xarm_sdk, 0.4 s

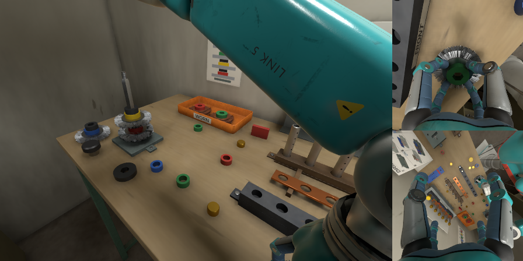R 354 -271 559, 0 0 -100, 0 100 0, 126, tips 0 -73 123, 72 0 123, 0 72 123, -72 0 123. L 273 -44 26, -1 0 -100, -52 -86 0, 47, tips 0 29 124, 31 0 124, 0 -31 123, -26 0 123. Base. Head 28 31. Camera 155 42 302, 75 40 -52, 47 -88 0
right.set_servo_cartesian([353.9, -270.6, 558.8, -179.9, -0.2, -179.8])
right.set_gripper_position(850)
right.move_thumb(0.0, -72.6, 123.2)
right.move_index(72.4, 0.0, 123.3)
right.move_middle(0.0, 72.4, 123.3)
right.move_ring(-72.4, 0.0, 123.3)
left.set_servo_cartesian([272.9, -44.1, 26.3, 179.8, 0.8, -31.1])
left.set_gripper_position(316)
left.move_thumb(0.0, 29.4, 123.5)
left.move_index(31.0, 0.0, 123.6)
left.move_middle(0.0, -30.9, 123.0)
left.move_ring(-26.2, 0.0, 123.4)
base.move(0.0, 0.0, 0.0)
head.move(27.8, 31.5)

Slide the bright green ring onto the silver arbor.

right.set_servo_cartesian([354.3, -270.6, 558.8, -179.9, -0.2, -179.8])
right.move_ring(-72.3, 0.0, 123.3)
left.set_servo_cartesian([274.3, -40.9, 41.2, 179.8, 0.9, -30.6])
left.set_gripper_position(149)
left.move_thumb(0.0, 18.7, 119.7)
left.move_index(14.4, 0.0, 117.8)
left.move_middle(0.0, -16.8, 118.7)
left.move_ring(-13.3, 0.0, 117.7)
head.move(27.7, 31.5)
